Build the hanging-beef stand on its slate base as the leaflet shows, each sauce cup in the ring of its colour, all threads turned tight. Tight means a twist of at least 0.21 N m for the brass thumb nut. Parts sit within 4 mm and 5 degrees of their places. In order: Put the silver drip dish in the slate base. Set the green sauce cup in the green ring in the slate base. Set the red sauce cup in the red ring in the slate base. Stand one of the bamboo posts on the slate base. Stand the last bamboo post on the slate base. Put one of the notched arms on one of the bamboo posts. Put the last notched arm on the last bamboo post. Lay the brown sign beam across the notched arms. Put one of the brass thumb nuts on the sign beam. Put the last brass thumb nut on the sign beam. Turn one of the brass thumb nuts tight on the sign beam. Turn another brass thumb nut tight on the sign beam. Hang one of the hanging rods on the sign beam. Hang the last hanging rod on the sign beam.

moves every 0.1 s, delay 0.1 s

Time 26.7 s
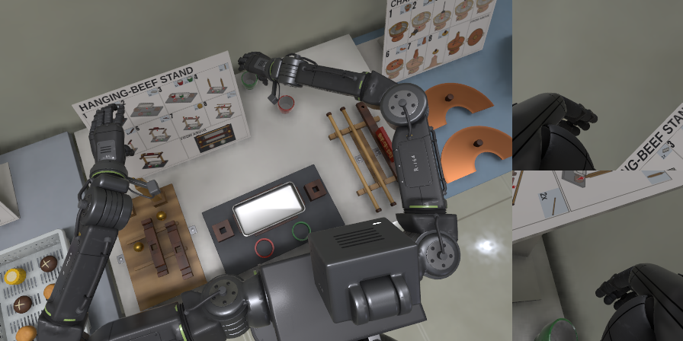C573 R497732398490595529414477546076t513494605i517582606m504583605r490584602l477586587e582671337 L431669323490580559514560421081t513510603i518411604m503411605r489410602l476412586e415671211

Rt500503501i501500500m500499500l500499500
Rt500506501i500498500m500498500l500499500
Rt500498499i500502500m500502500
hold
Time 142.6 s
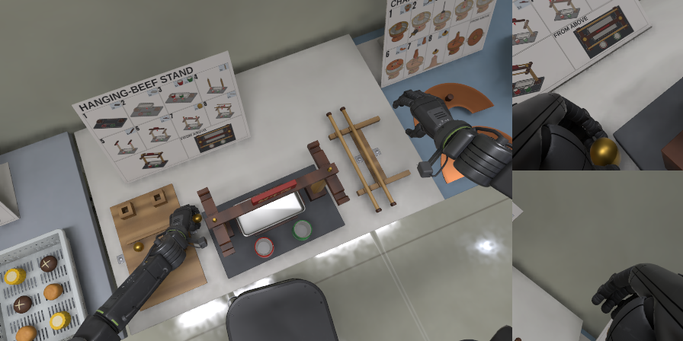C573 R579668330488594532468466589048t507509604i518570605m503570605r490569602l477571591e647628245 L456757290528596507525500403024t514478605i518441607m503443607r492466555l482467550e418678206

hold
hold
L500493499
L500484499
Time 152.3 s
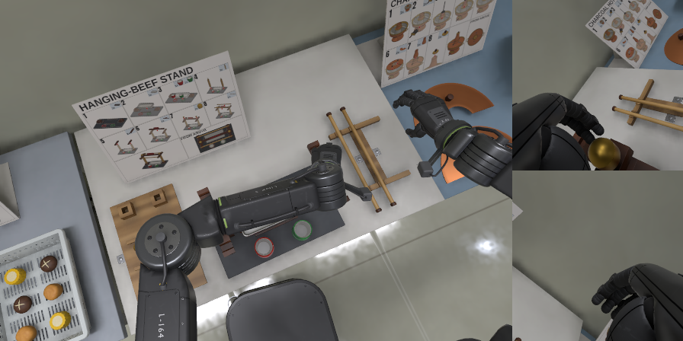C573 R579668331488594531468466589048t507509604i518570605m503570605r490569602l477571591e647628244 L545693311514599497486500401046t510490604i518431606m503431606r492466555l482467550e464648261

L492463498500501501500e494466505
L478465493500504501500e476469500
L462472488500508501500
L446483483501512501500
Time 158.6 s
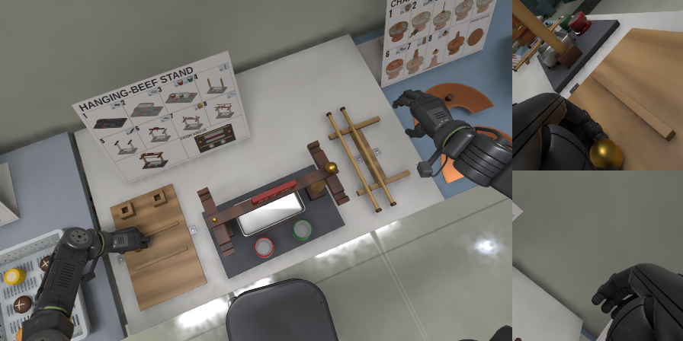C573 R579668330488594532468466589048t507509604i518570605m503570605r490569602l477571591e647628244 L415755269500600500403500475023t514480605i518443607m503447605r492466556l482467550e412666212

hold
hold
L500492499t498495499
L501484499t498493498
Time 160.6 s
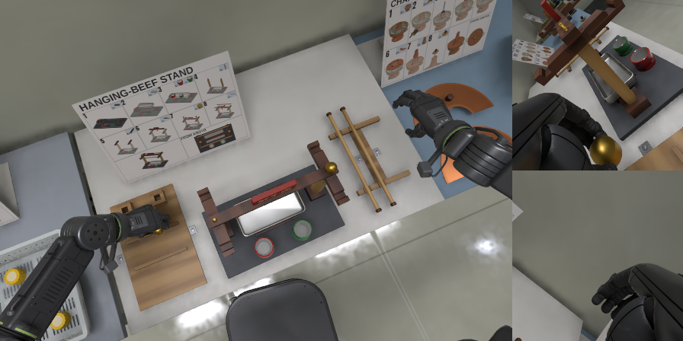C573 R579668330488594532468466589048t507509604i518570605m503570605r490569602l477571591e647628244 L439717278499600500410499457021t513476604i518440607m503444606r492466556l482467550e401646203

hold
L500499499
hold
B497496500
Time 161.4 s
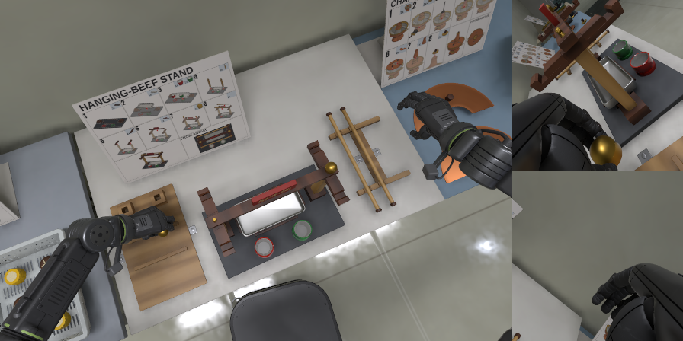C573 R583668329489594531468467589048t507509604i518570605m503570605r490569602l477571591e654629242 L443717276501600499410501457021t513476604i518440607m503445606r492466556l482467550e408646200

B491485500
hold
hold
hold
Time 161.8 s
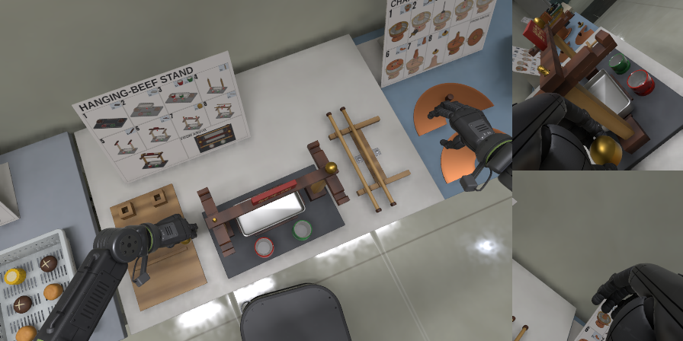C573 R595668325488594532468466589048t507509604i518570605m503570605r490569602l477571591e661628240 L454716272500600500410500457021t513476604i518440607m503444606r492466556l482467550e416646198

hold
hold
hold
hold
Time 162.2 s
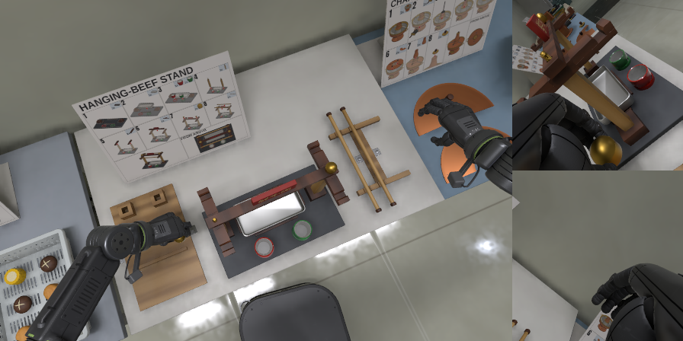C573 R593667325488594532468466589048t507509604i518570605m503570605r490569602l477571591e662629239 L453716272500600500410500457021t513476604i518440607m503444606r492466556l482467550e416646198

hold
hold
hold
hold
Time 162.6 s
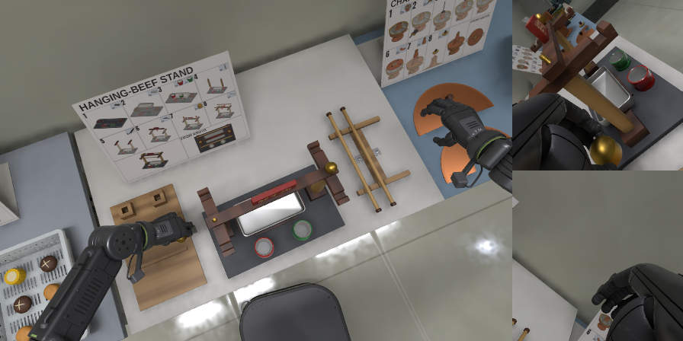C573 R593668326488594531468466589048t507509604i518570605m503570605r490569602l477571591e661628240 L453717273500600500410500457021t513476604i518440607m503444606r492466556l482467550e416646198

hold
hold
L502491500500499500500
L504481501500498500500
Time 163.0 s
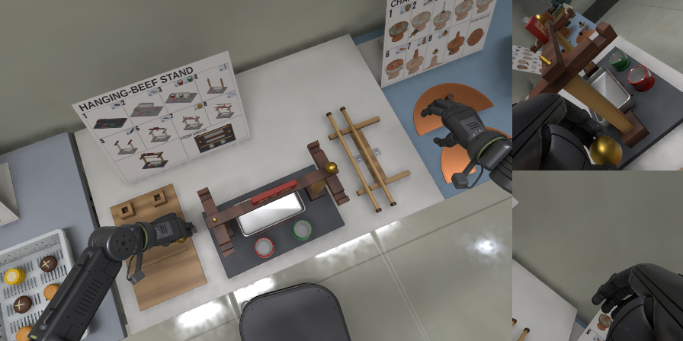C573 R594668325488594532468466589048t507509604i518570605m503570605r490569602l477571591e661628239 L453716273500600500410500457021t513476604i518440607m503444606r492466556l482467550e416646198

L506468501500497500500
L509459501500496500500
L512449502500494500500
L514443503500493500500
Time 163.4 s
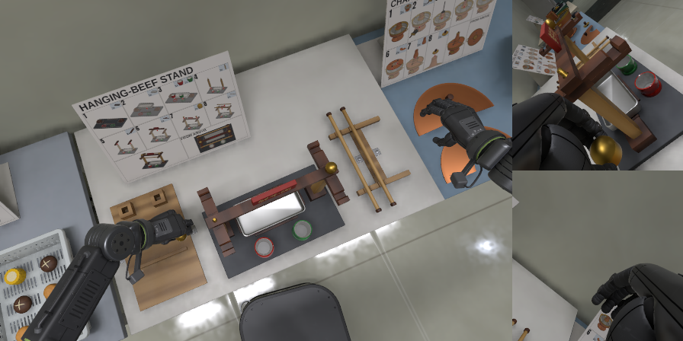C573 R593668326488594532468466589048t507509604i518570605m503570605r490569602l477571591e661628240 L455708273500600500411500454021t513476604i518440607m503444606r492466556l482467550e415643197

L518441505500493500500
L523445507500493500500
L530461509500493500500e502489514
L536479511500494500500e505492523
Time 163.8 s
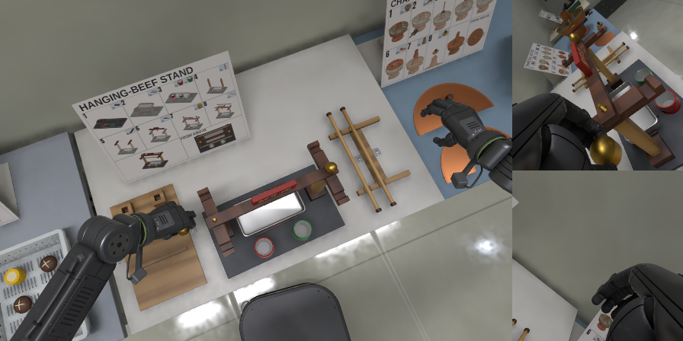C573 R593668326488594532468466589048t507509604i518570605m503570605r490569602l477571591e661628240 L460690275500600500415500447021t513476604i518440607m503444606r492466556l482467550e414638196

L537497511500495500500
L533508510500496500500
L526512507501497500500
L520513504501497500500
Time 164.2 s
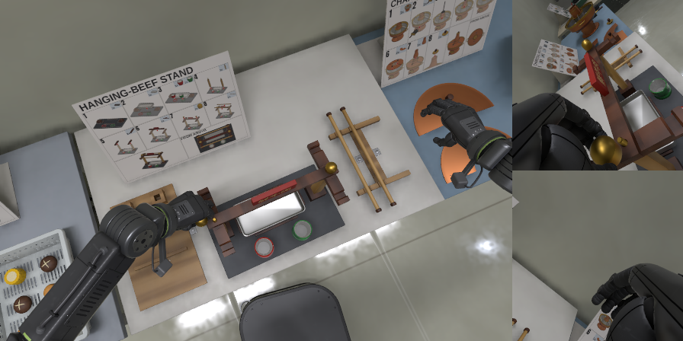C573 R593668326488594532468466589048t507509604i518570605m503570605r490569602l477571591e661629240 L471686279499600499418499442021t513476604i518440607m503444606r492466556l482467550e416636203

L512509502
hold
hold
hold
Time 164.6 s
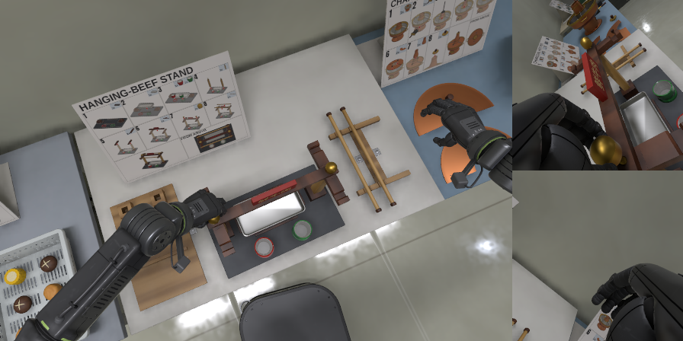C573 R593668326488594532468466589048t507509604i518570605m503570605r490569602l477571591e661629239 L476690281499600500420499440021t513476604i518440607m503444606r492466556l482467550e417638206

hold
L500500499
L499502498500500499500
L499504498
L499505498
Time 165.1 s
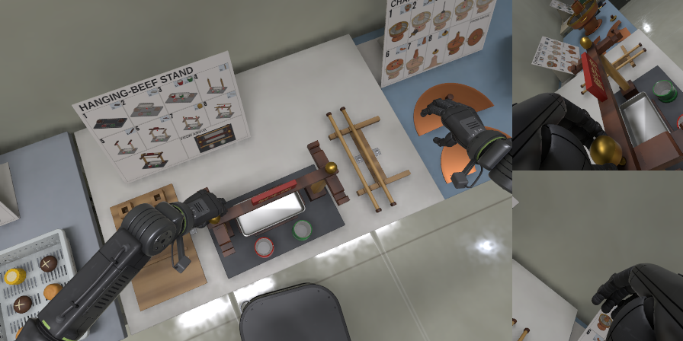C573 R593668326488594532468466589048t507509604i518570605m503570605r490569602l477571591e661629239 L476691281500600500420500440021t513476604i518440607m503444606r492466556l482467550e417638206

L499506499
L500507499
L500507499
L500506499
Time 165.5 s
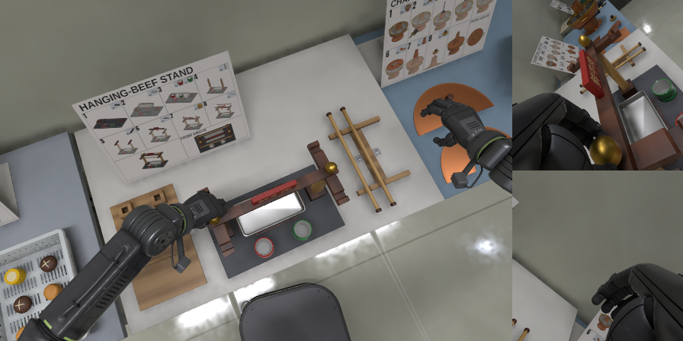C573 R593668326488594532468466589048t507509604i518570605m503570605r490569602l477571591e661629239 L476693281500600500420500440021t513476604i518440607m503444606r492466556l482467550e417639206

L500505499
hold
hold
hold
Lt496514500i500492500m500494500
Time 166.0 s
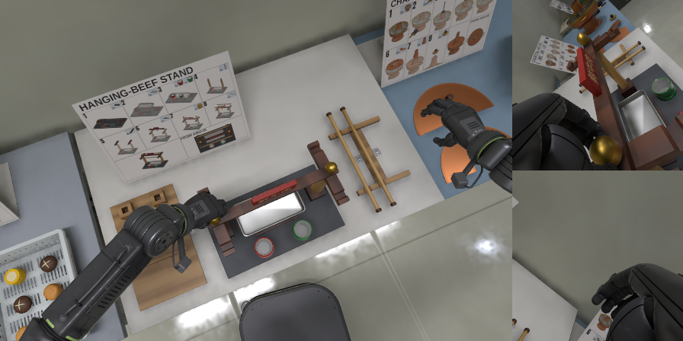C573 R594668325488594532468466589048t507509604i518570605m503570605r490569602l477571591e661629240 L476694281500600500420500440021t512476604i518440607m503445606r492466556l482467550e417640206

Lt496517499m500495499
Lt496519499i500491500m501495499
Li500494500m500494500
Lt499503500i500497499m500493500
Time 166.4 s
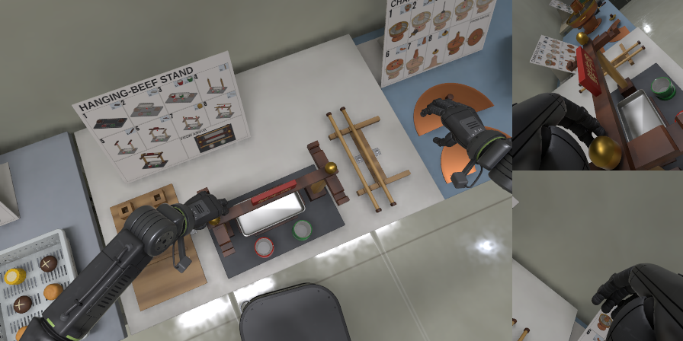C573 R593668326488594531468466589048t507509604i518570605m503570605r490569602l477571591e661629240 L476694281500600500420500440043t509492604i518432607m504440605r492466556l482467550e417640206

Lt500497500i500498499m500493500
Lt500495501m500495500
Li500500499
Li500501499
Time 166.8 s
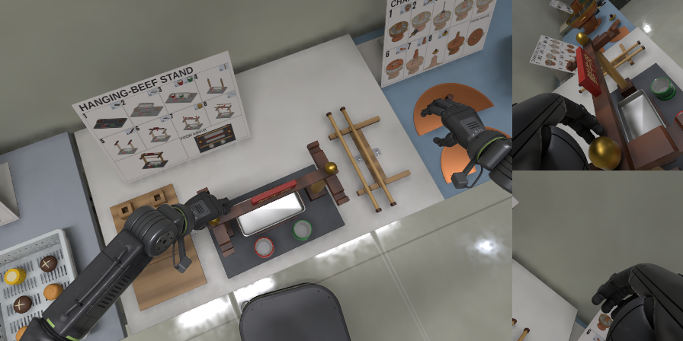C573 R593668326488594532468466589048t507509604i518570605m503570605r490569602l477571591e661629239 L476694281500600500420500440047t508490604i518430606m504432606r492466556l482467550e417640206

Lt500499500i500502499
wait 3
L500493498
L500486498
L500475499
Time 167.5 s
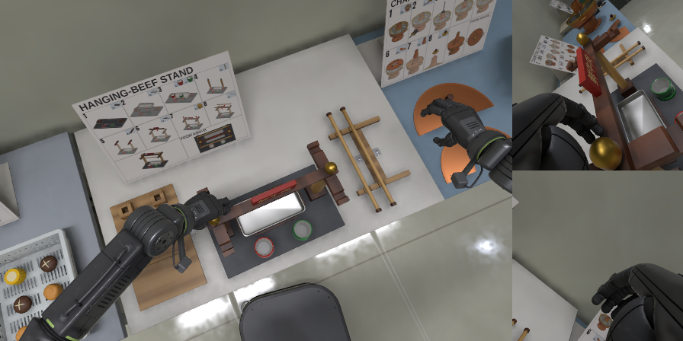C573 R593668326488594532468466589048t507509604i518570605m503570605r490569602l477571591e661629239 L476693281500600500420500440045t509489604i518432605m504432606r492466556l482467550e417639206

L500469499500499500500
L500471499500495500500
L500479498500490500500
L500489498500486500500
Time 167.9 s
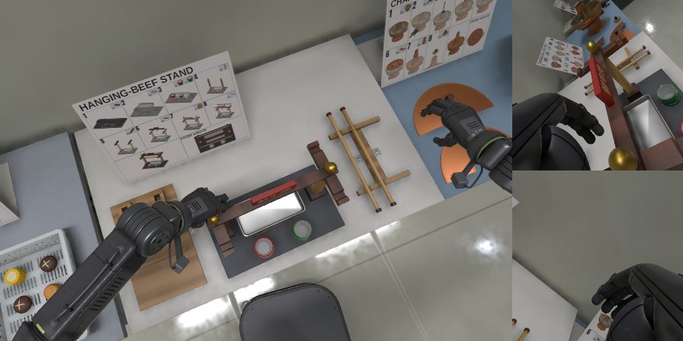C573 R593668326488594532468466589048t507509604i518570605m503570605r490569602l477571591e661629239 L476684281500600500423500436045t509489604i518432605m504432606r492466556l482467550e416636205

L500497499500483500500
L501502499500482500500
L501505498500483500500
L501506498500485500500e500497500
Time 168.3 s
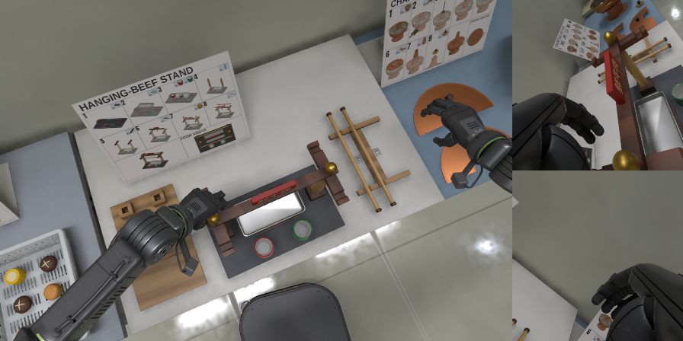C573 R593668326488594532468466589048t507509604i518570605m503570605r490569602l477571591e661629240 L476684281500600500435500424045t509489604i518432605m504432606r492466556l482467550e416636204

L501506498500488500500e500499500
L501505499500490500500e500499501
L500505498500492500500
L500503499
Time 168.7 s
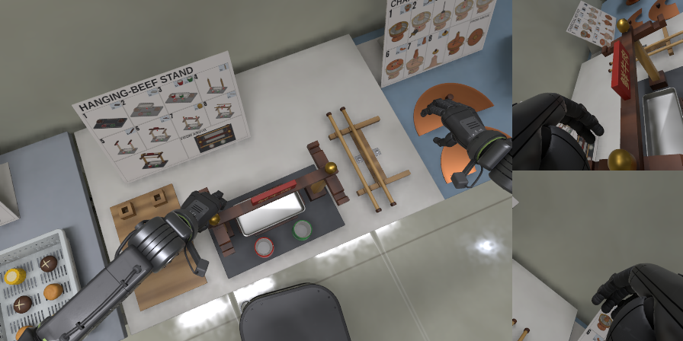C573 R593668326488594532468466589048t507509604i518570605m503570605r490569602l477571591e661628240 L477686280500600500446500416045t509489604i518432605m504432606r492466556l482467550e416635204

hold
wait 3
Ri500501501
Rt501496501i500504501m501503501r500495499l500499500
Rt503488501i501512501m501509501r501478490l502485499
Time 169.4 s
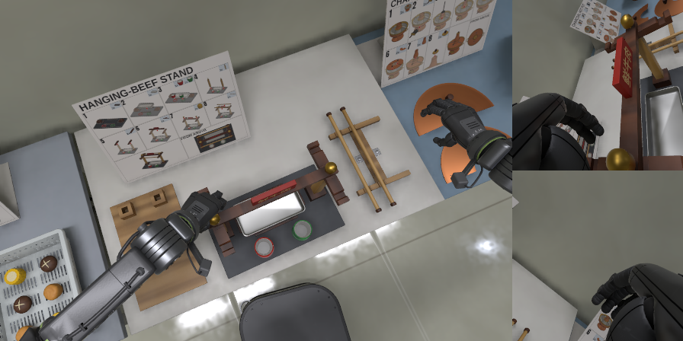C573 R593668326488594532468466589049t507509604i518571605m503570605r490569602l477571591e661628240 L477686281500600500448500414045t509489604i518432605m504432606r492466556l482467550e416636204

Rt505486501i501514500m502515501r501468473l505468487
Rt505485499i502513498m502516500r502470461l505464470
Rt503490498i501508498m501511499r501485464l503476463
Rl501492473
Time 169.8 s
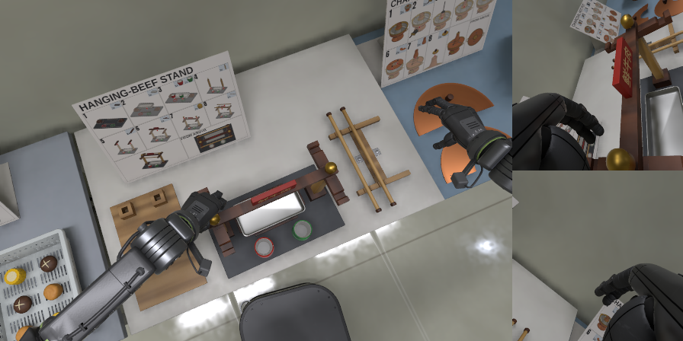C573 R593668326488594532468466589080t512493604i520586605m505586606r491534570l482535572e661628240 L477686281500600500448500414045t509489604i518432605m504432606r492466556l482467550e416636204

Rl500501488
Rl501500497
Rr500500499l501500498
R495499497499498499500t500511501i500494501m500494500l501500497
R487499495498496499500t500516501i500489501m500489500
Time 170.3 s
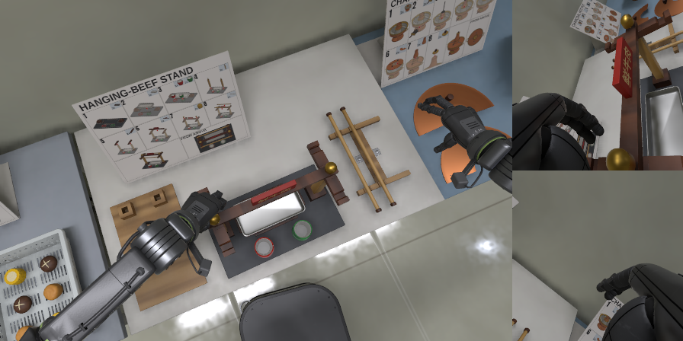C573 R593668326488594532468466589081t512490603i520590604m505589605r491533556l482532553e661628240 L477686281500600500448500414045t509489604i518432605m504432606r492466556l482467550e416636204

R476499492497492497500t500516501i500488501m500488500
R465499490496489496500t500513500i500488500m500488500
R455499488495485495500t500507500i500488500m500488500
R448499486493482495500t500502500i500499500m500496500
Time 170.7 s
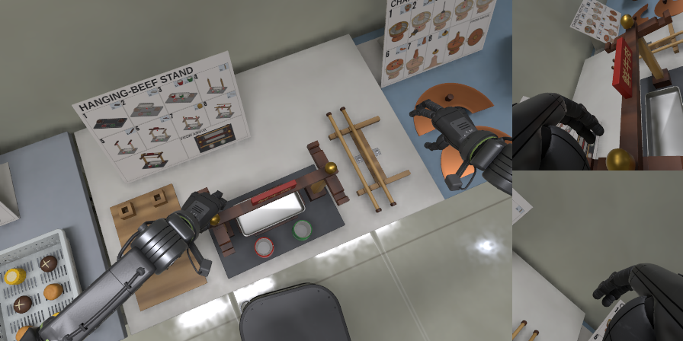C573 R587668324489595528461470587058t512506604i520576605m505577605r491533556l482533550e660626243 L477686281500600500448500414045t509489604i518432605m504432606r492466556l482467550e416636204

R444500484492480494500t501513499i500496500m500495500r500501499l500500499e473477537
R443503483492479494500t500502500m500498500r500501500l499500500e470475537
R444510483492479493500t500501500m500496500l500500501
R448518485492479494500t500501500m500498500l500500501
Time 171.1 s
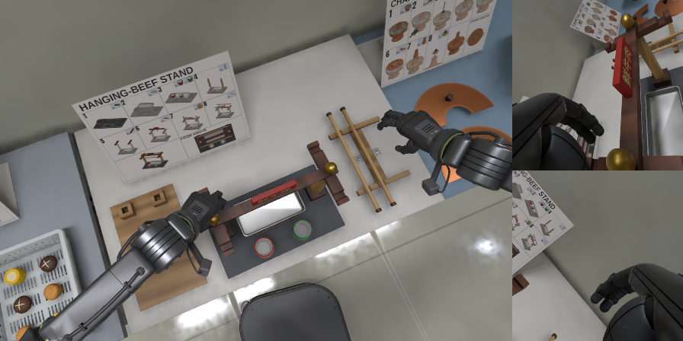C573 R570668319491598518442480579041t513516604i520570605m505569605r492534555l482533550e652620254 L477686281500600500448500414045t509489604i518432605m504432606r492466556l482467550e416636204

R455525487492481494500t500498500i500498500m500498500
R461529489493482495500
R468529490494484495500r500499500
R473528491495486496500
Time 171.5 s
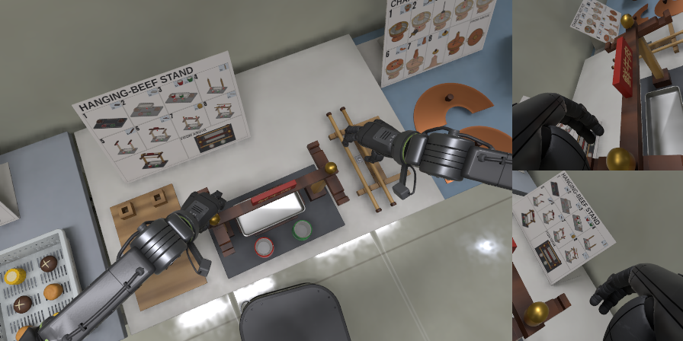C573 R555675314495600507425492565041t513513604i520567605m505567605r491534556l482533551e641616265 L477686281500600500448500414045t509489604i518432605m504432606r492466556l482467550e416636204

R479525492495488497500
R483521494496490498500
R488514496498493498500
R493508497
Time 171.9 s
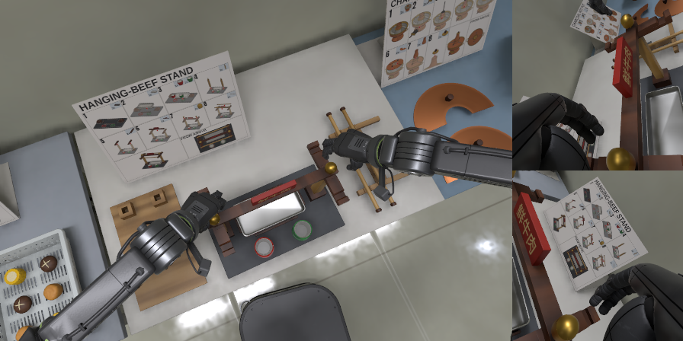C573 R546685312499600501415499553042t512512604i520567605m505567605r492533556l482533551e632617272 L477686281500600500448500414045t509489604i518432605m504432606r492466556l482467550e416636204

hold
hold
hold
R501505498t500502500i500498500m500498500e496498502 L501504498t504498500i502502500m502503499
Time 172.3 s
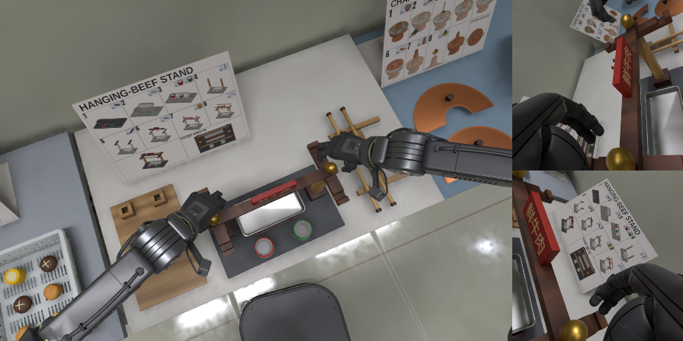C573 R545686311500600500414500551042t512512604i520567605m505567605r492533556l482533551e631617273 L477686280500600500448500414045t509489604i518432605m504432606r492466556l482467550e416636204

R501510498499500500500t500506500i500497500m500497500r500500499l500500499e498501502 L501510498t504497500i502501500m502502499
R501515499t500502500i500498500m500498500r500501500e495505504 L501515498t504489499i501505500m501506499r500500498l500500498
R501517499t501507499i500496499m500497499r500500499 L501517499t501500500i501500500m501500500r500500499l501500500
R501516499t500498500i501500500m501500500r500500501l501500500 L501515499t501492499i500505499m500505499r500500499l500500499
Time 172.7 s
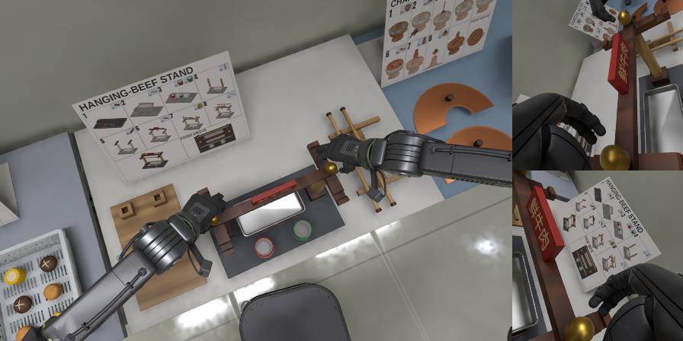C573 R545690311500600499414500551035t513516604i520564605m505564605r492534555l482533550e630618274 L477690280500600500448500414035t513483604i520435605m505436605r492466555l482467549e416637204

R501512499i500501500m500501500 L501513499t500503500i500501500m500500501r500500501l500500501
R501508499
Lt500504501m500498501
hold
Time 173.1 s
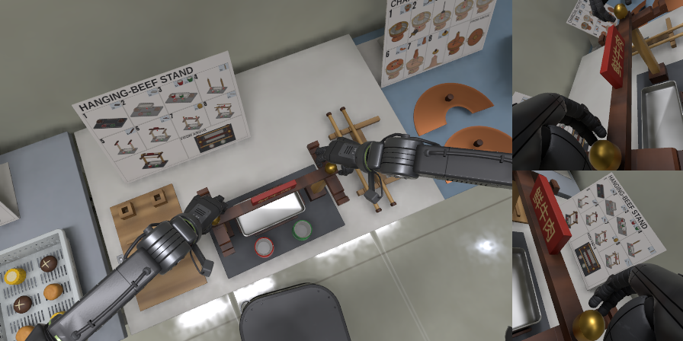C573 R545694311500600499414500551038t512514604i520565605m505565605r492534556l482533550e629620274 L477694280500600500448500414037t512485604i520436605m505436606r492466555l482467550e416638204

Rr500500499 L500500499
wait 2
R500499498t500505500i500494500m500495500 Lt500494500i500505500m500506500
Rt500510500i500490500m500490500 Li500510500
Rt500506500i500497500m500498500 Lt500494500i500505500m500506500
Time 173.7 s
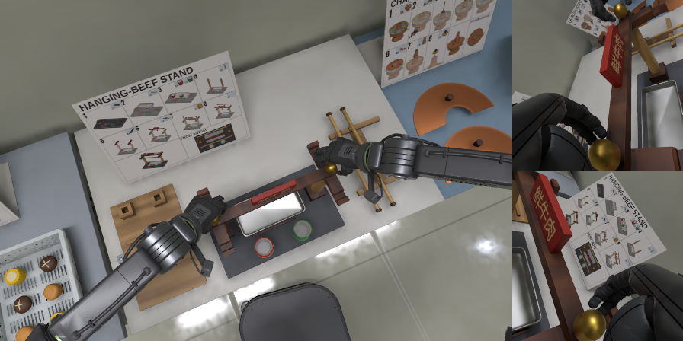C573 R545694311500600499414500551030t512518604i520560605m505561605r492533555l482533550e629620274 L477694280500600500448500414030t513482605i520440605m505439606r492466556l482467550e416638204

Rt500500501i500499500m500499500 Lt500495500i500505500m500506500
Rt500501500i500498500m500499500 Lt500499500i500501500m500501500
Rt501509498i500493499m500494499r500500499l500500499 Lt501493498i500505499m500503498r500500499l501500499
Rt502517495i499490497m500490497r500500497l500500498 Lt501487496i499507498m500505497r500500497l501500498
Rt502518495i499490497m500491497 Lt501484495i499509498m499508497
